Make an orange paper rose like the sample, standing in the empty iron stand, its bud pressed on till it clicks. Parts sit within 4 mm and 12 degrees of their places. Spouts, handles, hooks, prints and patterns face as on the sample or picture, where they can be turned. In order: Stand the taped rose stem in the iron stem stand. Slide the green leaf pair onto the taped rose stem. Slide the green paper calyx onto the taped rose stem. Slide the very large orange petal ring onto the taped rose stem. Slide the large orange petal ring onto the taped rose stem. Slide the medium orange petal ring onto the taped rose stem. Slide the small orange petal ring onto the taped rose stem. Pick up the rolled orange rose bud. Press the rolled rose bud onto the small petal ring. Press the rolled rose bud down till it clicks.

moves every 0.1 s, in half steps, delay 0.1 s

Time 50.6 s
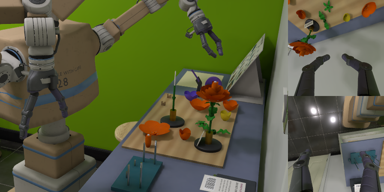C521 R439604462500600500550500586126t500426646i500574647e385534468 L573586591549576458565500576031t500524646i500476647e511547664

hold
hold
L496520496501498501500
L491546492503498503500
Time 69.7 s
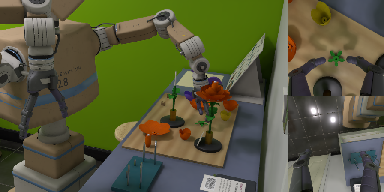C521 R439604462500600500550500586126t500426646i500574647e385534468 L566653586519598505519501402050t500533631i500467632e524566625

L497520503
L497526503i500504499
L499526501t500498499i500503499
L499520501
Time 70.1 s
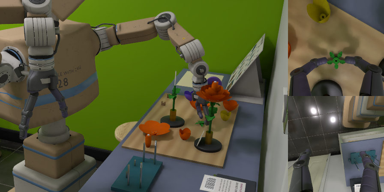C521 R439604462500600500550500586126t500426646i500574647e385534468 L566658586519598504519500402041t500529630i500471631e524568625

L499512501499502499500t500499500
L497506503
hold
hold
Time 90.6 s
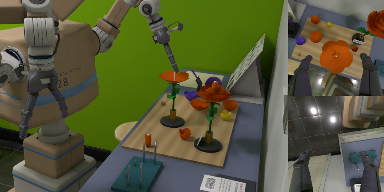C521 R439604462500600500550500586126t500426646i500574647e385534468 L532598588544590497500497400126t500574647i500426647e493526643

L537492528493482502500e508504515
L540504531489476500500t500491499i500510499
L537512531489472500500t500494499i500510499
L534516531489472500500t500495500i500511500
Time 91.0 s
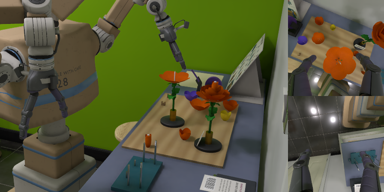C521 R439604462500600500550500586126t500426646i500574647e385534468 L539597593543590497512491401106t500562647i500439647e495527647

L531518531489470500500t500494500i500512500
L530520530486470501500t500493500i500512500
L525522529486470501500t500492500i500512500
L521524527487472499500t500492500i500512500
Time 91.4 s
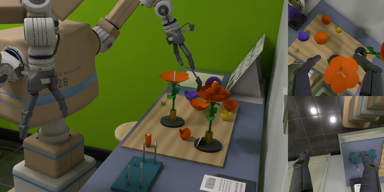C521 R439604462500600500550500586126t500426646i500574647e385534468 L546601599543590499532483407085t500554646i500453647e499530651

L517528526489472500500t500492500i500512500
L514528526489472500500t500492500i500512500
L510530525489470500500t500492500i500512500
L508532524489470500500t500492500i500511500
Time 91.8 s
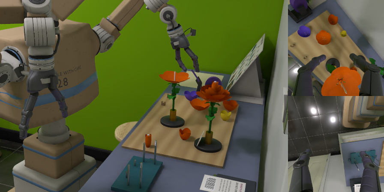C521 R439604462500600500550500586126t500426646i500574647e385534468 L550607604542591499551476417061t500544646i500467647e503535655

L505532524489472500500t500488500i500505500
L502532524487472499500t500488500i500504500e511516515
L502532524487472499500t500488500
L500532524487470502500t500498499i500507499
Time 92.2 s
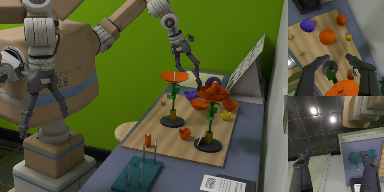C521 R439604462500600500550500586126t500426646i500574647e385534468 L552614609542591500567469432039t500531646i500476647e506539658

L500534524487470502500t500492497i500516495
L498534523489472500500t500496499i500505499
L497534524489472500500t500489498i500509497
L495534523487470499500t500501502i500491503
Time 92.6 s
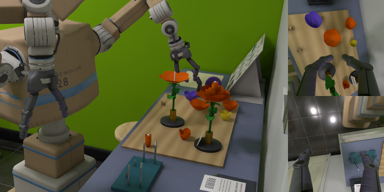C521 R439604462500600500550500586126t500426646i500574647e385534468 L552622613541591501579465451019t500522644i500487644e509543662

L495538523487470499500
L497538521489470500500
L498538523489470500500
L498542523489472500500i500498500
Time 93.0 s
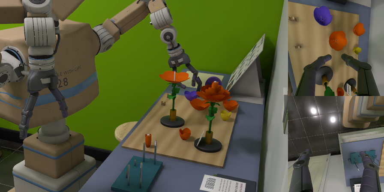C521 R439604462500600500550500586126t500426646i500574647e385534468 L551630618541591502588461472027t500523646i500479647e511548665

L499544518487472499500
L501544517490472499500
L503538514493478499500
L506528508494488500500e513528504
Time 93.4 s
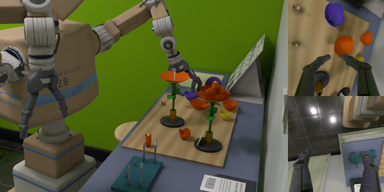C521 R439604463500600500550500586126t500426646i500574647e385534468 L552639622541591503591460493029t500523646i500478647e514554667

L504518504497494500500e510522504
L503510503499496499500
hold
hold
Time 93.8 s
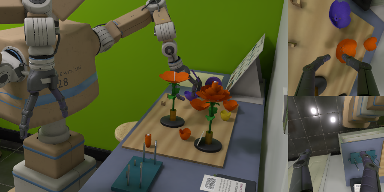C521 R439604463500600500550500586126t500426646i500574647e385534468 L553644623541591504591459500029t500523646i500478647e516558667

L497498500
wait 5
L497496500
hold
hold
hold
L503508500500502500500t500494500i500505500
L508518500
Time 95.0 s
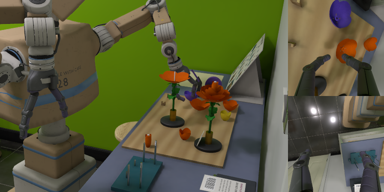C521 R439604462500600500550500586126t500426646i500574647e385534468 L553644623541591504591459501029t500523646i500478647e516558667

L510524501499502501500i500505500
L510524501t500494498i500508498e512530505
L507518501t500499500i500502500e511528502
L504512501
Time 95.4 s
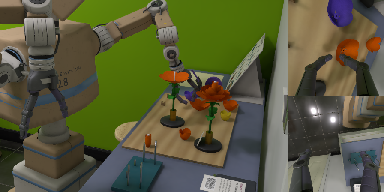C521 R439604462500600500550500586126t500426646i500574647e385534468 L555649623540592503592460500017t500517646i500483646e517562668

Li500498501
L500500500t500501500
hold
L497500500
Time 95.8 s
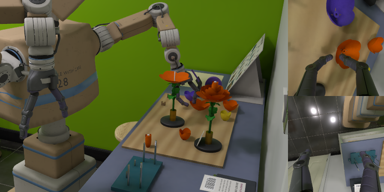C521 R439604462500600500550500586126t500426646i500574647e385534468 L556651623540592503592460500016t500517646i500484647e518564668

hold
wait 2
Lt500495500i500505500
hold
Lt500495500i500505500
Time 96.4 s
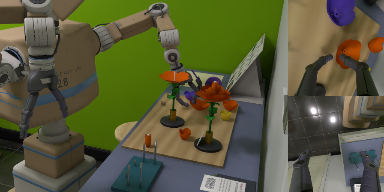C521 R439604462500600500550500586126t500426646i500574647e385534468 L556652623540592503592460500015t500516646i500484647e518564668

Lt500495500i500506500
Lt500495500i500505500
Lt500495500i500506500
Lt500499500i500502499
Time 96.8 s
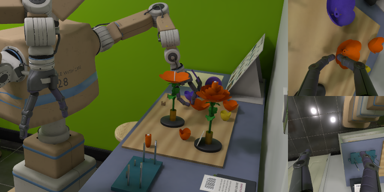C521 R439604462500600500550500586126t500426646i500574647e385534468 L556652623540592503592460500001t500509646i500491647e518564668

Lt500496498i500507497
L497488500t500493496i500511494
L497476500t500492496i500513494
L497458497500504500500
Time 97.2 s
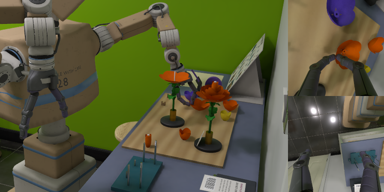C521 R439604462500600500550500586126t500426646i500574647e385534468 L556651623540592503592460500000t500507646i500493646e518564668

L495440493500510500500t500492497
L493420490500518500500
L489404485500526500500
L488394478501532499500e471458514
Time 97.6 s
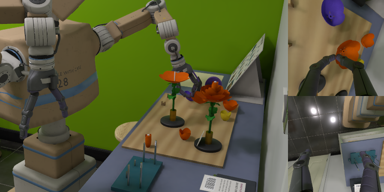C521 R439604462500600500550500586126t500426646i500574647e385534468 L555640622540592500591460493000t500507646i500493646e515559670

L486390477501536499500e471456508
L483392474500536500500e472458504
L480392471500536500500e472458498
L476400470500534500500
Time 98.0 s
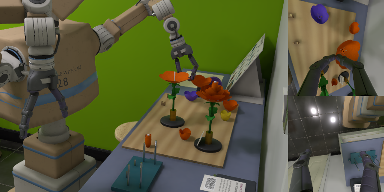C521 R439604462500600500550500586126t500426646i500574647e385534468 L553618616540591490587459471000t500507646i500493646e509551673

L467408465500534500500
L462424462500530500500e471454484
L457442464500524500500e471456481
L459458468500518500500
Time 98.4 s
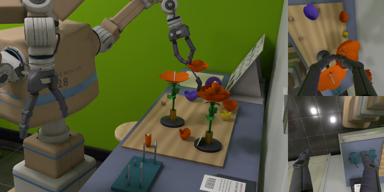C521 R439604462500600500550500586126t500426646i500574647e385534468 L547599609536591481577459451000t500507646i500493646e503542672

L463474472500512500500
L475486480500508500500
L484492488
L490496493499502501500
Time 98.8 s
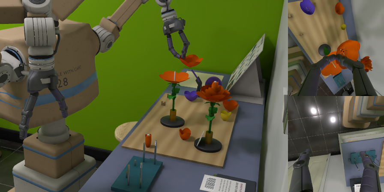C521 R439604462500600500550500586126t500426646i500574647e385534468 L540593603535591478572459444000t500507646i500493646e500538669

hold
hold
hold
hold
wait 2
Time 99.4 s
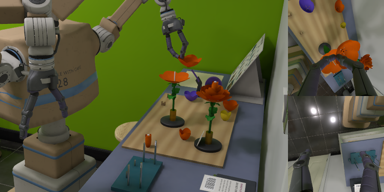C521 R439604462500600500550500586126t500426646i500574647e385534468 L539593602534591477571459443000t500507646i500493646e500537669

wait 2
L489498498
L477498492499500499500
L464500486497500497500
L455502481497498497500
L450504478497498497500
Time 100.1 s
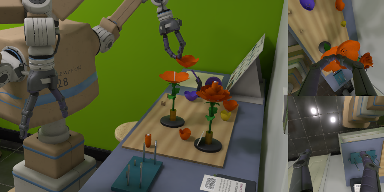C521 R439604462500600500550500586126t500426646i500574647e385534468 L535593600535591476571458444000t500507646i500493646e499537669

L450504478
L460502482499500499500
L471502487497498497500
L484506494
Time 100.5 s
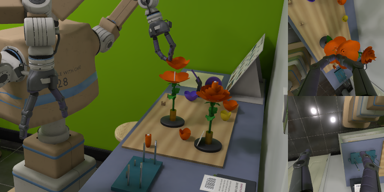C521 R439604462500600500550500586126t500426646i500574647e385534468 L526594595537590475571456445000t500507646i500493646e498535667

L493512499499500501500e500502500
L499516501
L500520503
L499532501
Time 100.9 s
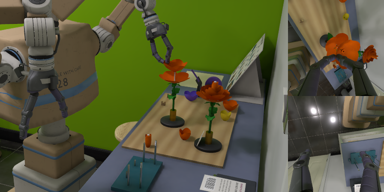C521 R439604462500600500550500586126t500426646i500574647e385534468 L524597594537589475571455446000t500507646i500493646e497535666

L499544501
L500534503
L500518503
L497506503
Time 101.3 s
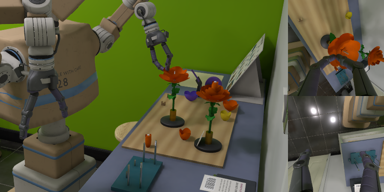C521 R439604462500600500550500586126t500426646i500574647e385534468 L524605594537589475571455446000t500507646i500493646e501537666

hold
hold
hold
Lt500496498i500506498
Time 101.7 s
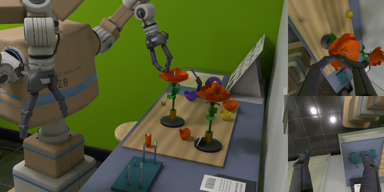C521 R439604462500600500550500586126t500426646i500574647e385534468 L524606595537589475571455446000t500507646i500493646e501538666

L499496501t500501500i500501500
Lt500502500i500498500
Lt500504500i500496500
Lt500509500i500491500
hold
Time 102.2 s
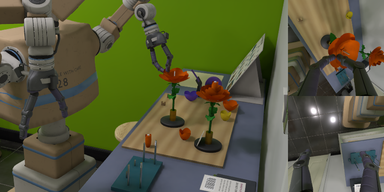C521 R439604462500600500550500586126t500426646i500574647e385534468 L524605595537589475571455446002t500509646i500491647e501538666

Lt500505500
hold
hold
L499496501
L496492502
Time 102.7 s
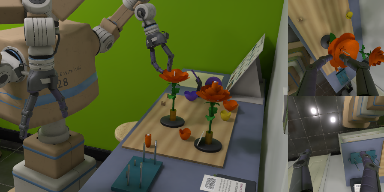C521 R439604462500600500550500586126t500426646i500574647e385534468 L524605595537589475571455446017t500517646i500484647e501538666

L494486503
L490480507
L488470510
L485464513
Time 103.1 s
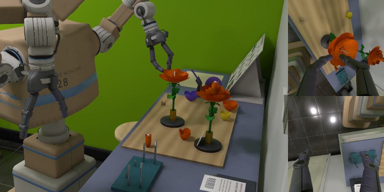C521 R439604462500600500550500586126t500426646i500574647e385534468 L524603595537589474571455446017t500517646i500483647e500537667

L484462512
L495468517
L518478528503500500500e492504517
L546496539504500501500e505516521
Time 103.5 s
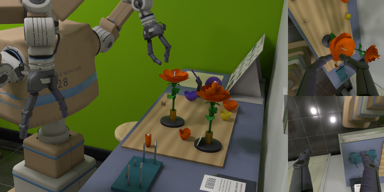C521 R439604462500600500550500586126t500426646i500574647e385534468 L521596598537589474571455446017t500517646i500483647e497536670

L568514544506498503500e519526518
L581528545507498504500e527530509
L585536546510498504500
L588542546511500502500
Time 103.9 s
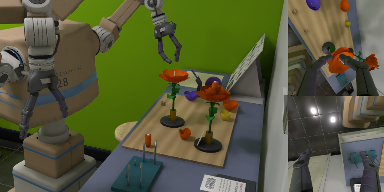C521 R439604462500600500550500586126t500426646i500574647e385534468 L534599606535591478573459445017t500517646i500483647e499541674

L588544543511500502500
L587548539511498502500
L586550536513498504500
L586552536513498504500
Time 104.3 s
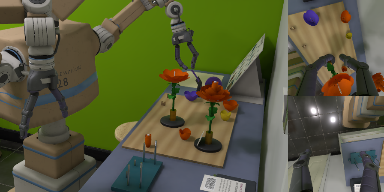C521 R439604462500600500550500586126t500426646i500574647e385534468 L552608615531594485574466442017t500517646i500483647e506547672

L583552533511498502500e531514460
L585554532511498502500e532514453
L585554532511498502500
L583554530510500501500
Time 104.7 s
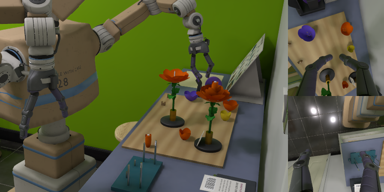C521 R439604463500600500550500586126t500426646i500574647e385534468 L570620622527596493576474440017t500517646i500483647e512550665

L580556528510500501500e543546436
L573556524510500501500e544558432
L560558517508500500500e540560433
L544550511507500498500e529554445
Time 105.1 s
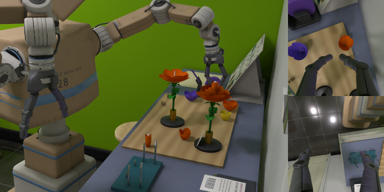C521 R439604462500600500550500586126t500426646i500574647e385534468 L587632629524597500577481439017t500517646i500483647e521558652

L528542504e521546457
L514528499501500499500
L504516498
L500506500
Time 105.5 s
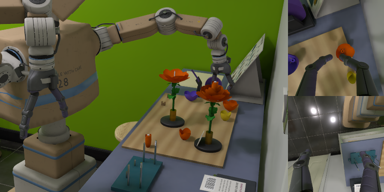C521 R439604462500600500550500586126t500426646i500574647e385534468 L594641631523597504577484438017t500517646i500483647e525567644

L499504499
hold
L497498500
hold
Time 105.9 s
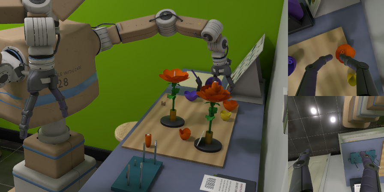C521 R439604463500600500550500586126t500426646i500574647e385534468 L594643631524597504577483438017t500517646i500483647e526568644

hold
hold
hold
L494498500
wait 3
L496506502501506501500
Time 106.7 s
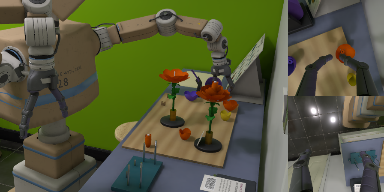C521 R439604462500600500550500586126t500426646i500574647e385534468 L594643631524597504577483438017t500517646i500483647e525568644

L497518503501514501500
L499526501501512501500
L500526500
L500520497
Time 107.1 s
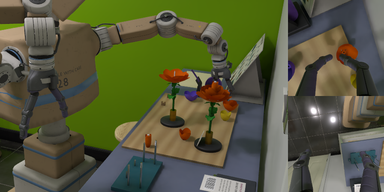C521 R439604463500600500550500586126t500426646i500574647e385534468 L595647631523597503573485433017t500517646i500483647e526570644

L499510499
L497504500
hold
hold
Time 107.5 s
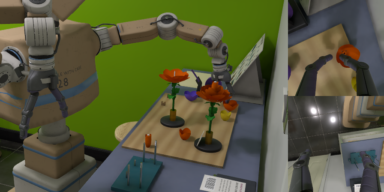C521 R439604462500600500550500586126t500426646i500574647e385534468 L595650630523597503573485433017t500517646i500483647e527572644

L496498499
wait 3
Lt500495500i500506500
hold
Lt500495500i500506500
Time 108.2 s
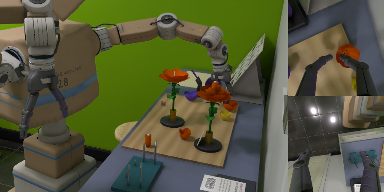C521 R439604462500600500550500586126t500426646i500574647e385534468 L595650630523597503573485433015t500516646i500484647e527572644

Lt500495500i500506500
Lt500495500i500506500
Lt500495500i500506500
Lt500499500i500503499
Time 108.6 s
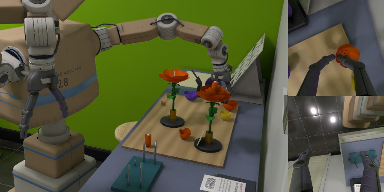C521 R439604462500600500550500586126t500426646i500574647e385534468 L595650630523597503573485433001t500509646i500491647e527572644

Lt500497498i500507496
L496490502t500493496i500512494
L494478500
L487460496t500492496
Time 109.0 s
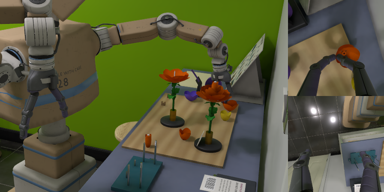C521 R439604462500600500550500586126t500426646i500574647e385534468 L595650630523597503573485433000t500508646i500494646e526572644

L477446490
L461430483t500493497
L448422477500498500500e484458520
L439418471e480454519
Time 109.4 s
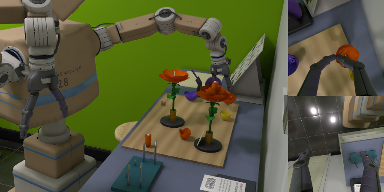C521 R439604462500600500550500586126t500426646i500574647e385534468 L591640628524597503573484433000t500508645i500494646e524565647

L433416466500498500500e472442512
L429418465e465430500
L428416463e460428493
L428420463500498503500e458432486
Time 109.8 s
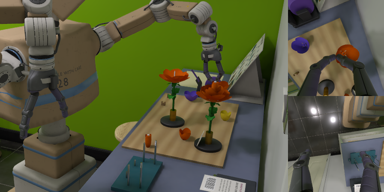C521 R439604463500600500550500586126t500426646i500574647e385534468 L579623621525597503573483434000t500508646i500494646e518553651

L426420462e452432481
L423424462500496503500e454440479
L420426459e450444478
L420436459500498500500e452450478
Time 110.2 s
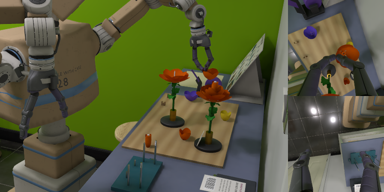C521 R439604462500600500550500586126t500426646i500574647e385534468 L564607613524597503574483435000t500508646i500494646e509539650

L422444458e449454475
L426456462e458462478
L433466466500498503500e468474479
L446476473e480484484
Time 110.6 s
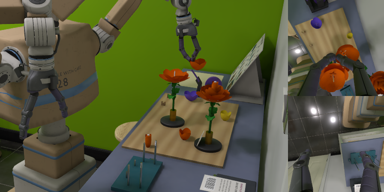C521 R439604462500600500550500586126t500426646i500574647e385534468 L548596605525597504575483436000t500508646i500494646e498529646

L459484479e482488487
L470490486499500501500e484488491
L478494491e486490492
L487496496e490494493
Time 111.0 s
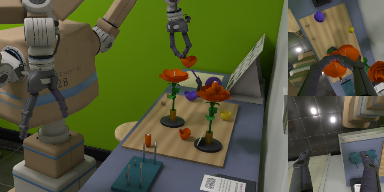C521 R439604462500600500550500586126t500426646i500574647e385534468 L540592600524597504576484437000t500508646i500494646e494526644

hold
hold
hold
hold
